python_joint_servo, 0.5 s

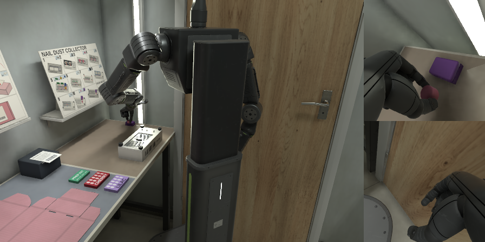R joints -19 15 -37 46 -79 -19 143, 124 -213 525, -13 22 -97, 89 -41 -22, 22, tips 12 15 104, 13 64 105, 5 37 62, -9 34 55, -18 33 49. L joints 44 21 -70 67 13 -59 74, 594 125 809, 0 0 -100, -97 -24 0, 8, tips 12 -25 104, 13 -53 105, 6 -38 53, -8 -34 48, -18 -34 44. Torso joints 828. Base. Camera -882 588 1400, 81 -46 -36, -48 -88 2
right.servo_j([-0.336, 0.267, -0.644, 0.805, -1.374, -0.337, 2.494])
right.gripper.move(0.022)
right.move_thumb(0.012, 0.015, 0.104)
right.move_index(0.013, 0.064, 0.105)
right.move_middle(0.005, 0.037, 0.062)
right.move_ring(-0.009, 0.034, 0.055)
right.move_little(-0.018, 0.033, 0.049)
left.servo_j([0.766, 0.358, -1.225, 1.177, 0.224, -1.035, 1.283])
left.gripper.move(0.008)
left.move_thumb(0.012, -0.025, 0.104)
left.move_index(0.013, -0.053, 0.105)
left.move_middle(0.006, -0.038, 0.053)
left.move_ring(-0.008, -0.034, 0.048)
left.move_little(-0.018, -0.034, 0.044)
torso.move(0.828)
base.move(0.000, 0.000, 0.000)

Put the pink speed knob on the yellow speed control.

right.servo_j([-0.335, 0.266, -0.645, 0.801, -1.378, -0.336, 2.498])
right.move_index(0.012, 0.064, 0.105)
right.move_middle(0.005, 0.036, 0.062)
right.move_little(-0.018, 0.034, 0.049)
left.servo_j([0.674, 0.582, -1.273, 1.772, 0.186, -1.277, 1.331])
left.gripper.move(0.000)
left.move_thumb(0.013, -0.036, 0.101)
left.move_index(0.015, -0.041, 0.101)
left.move_ring(-0.008, -0.035, 0.048)
